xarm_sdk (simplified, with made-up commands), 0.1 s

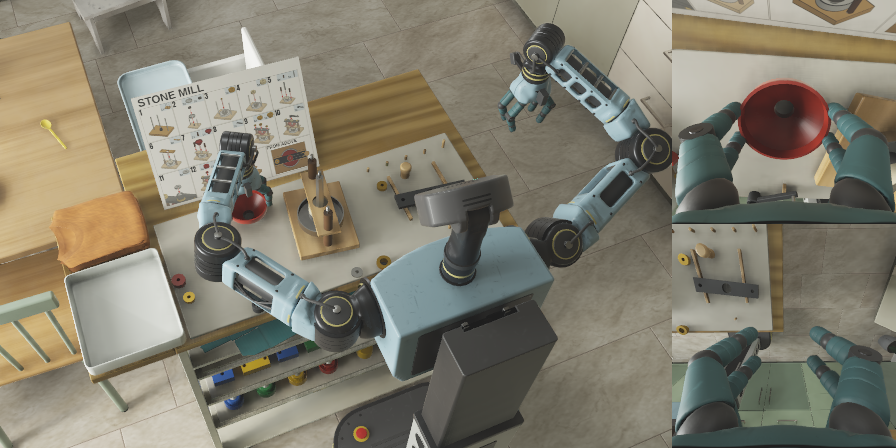R 404 -360 301, 0 0 -100, 0 -100 0, 53, tips 18 -35 131, 19 35 131, -19 35 131, -19 -35 131. L 569 270 72, -1 0 -100, 5 -100 0, 86, tips 19 52 132, 19 -51 132, -19 -52 132, -19 52 132. Base. Camera -531 489 1649, 51 -21 -83, -38 -93 1
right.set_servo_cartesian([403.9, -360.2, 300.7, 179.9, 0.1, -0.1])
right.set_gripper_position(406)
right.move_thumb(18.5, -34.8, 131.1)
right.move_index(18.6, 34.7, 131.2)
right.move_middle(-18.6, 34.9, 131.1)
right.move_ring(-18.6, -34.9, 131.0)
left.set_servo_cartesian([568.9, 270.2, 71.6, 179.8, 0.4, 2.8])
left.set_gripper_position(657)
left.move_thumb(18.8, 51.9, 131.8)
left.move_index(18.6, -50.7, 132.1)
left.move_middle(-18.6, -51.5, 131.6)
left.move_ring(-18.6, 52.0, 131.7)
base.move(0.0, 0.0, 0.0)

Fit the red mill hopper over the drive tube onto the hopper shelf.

right.set_servo_cartesian([403.7, -360.3, 300.8, 179.9, 0.1, -0.1])
right.set_gripper_position(408)
right.move_thumb(18.5, -35.0, 131.2)
right.move_index(18.6, 35.0, 131.2)
right.move_middle(-18.6, 34.8, 131.2)
right.move_ring(-18.6, -35.2, 131.0)
left.set_servo_cartesian([569.2, 270.0, 88.0, 179.8, 0.4, 2.8])
left.set_gripper_position(545)
left.move_thumb(18.6, 43.3, 133.0)
left.move_index(18.6, -36.2, 133.3)
left.move_middle(-18.6, -35.0, 133.0)
left.move_ring(-18.6, 35.9, 133.2)
